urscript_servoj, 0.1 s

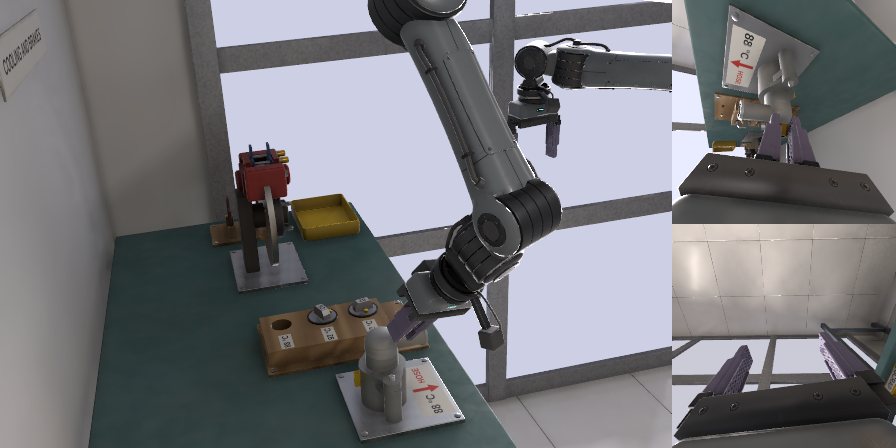R joints 7 -6 -38 88 2 -98 37, 391 31 181, 0 0 -100, 0 100 0, 94. L joints -56 68 -69 83 76 -13 74, -75 583 155, 57 30 -77, -17 96 24, 14. Torso joints 640. Base. Camera -894 980 715, 86 -32 -40, -38 -92 -7
servoj([0.1274, -0.0973, -0.6677, 1.5427, 0.0270, -1.7030, 0.6470]) # right
rq_move(0) # right
servoj([-0.9756, 1.1892, -1.1994, 1.4447, 1.3182, -0.2339, 1.2998]) # left
rq_move(217) # left
set_torso([0.640])
set_base([0.000, 0.000, 0.0000])

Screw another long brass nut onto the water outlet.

servoj([0.1282, -0.0972, -0.6683, 1.5414, 0.0271, -1.7019, 0.6474]) # right
servoj([-0.9484, 1.0679, -1.1602, 1.2032, 1.2856, -0.0923, 1.6214]) # left
rq_move(233) # left
set_base([0.000, 0.000, 0.0002])
